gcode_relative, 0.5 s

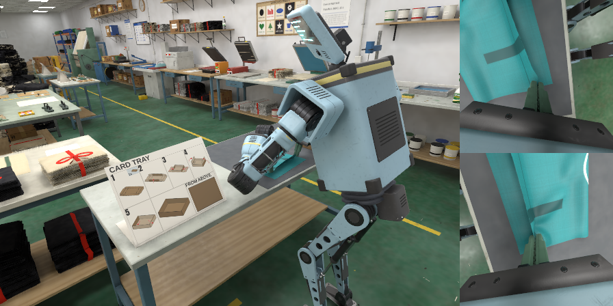R 341 -105 841, 18 13 -97, 98 9 20, 2. L 311 141 841, -3 -17 -99, -92 40 -4, 2. Base. Camera -525 1073 1474, 71 -58 -40, -64 -76 -5

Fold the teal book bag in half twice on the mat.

T1 G91 G1 X-25.6 Y-0.9 Z-15.4 A-1.3 B3.8 C0.4 S0.0
T2 G91 G1 X-25.9 Y-2.5 Z-15.1 A6.0 B3.8 C-1.8 S3.1
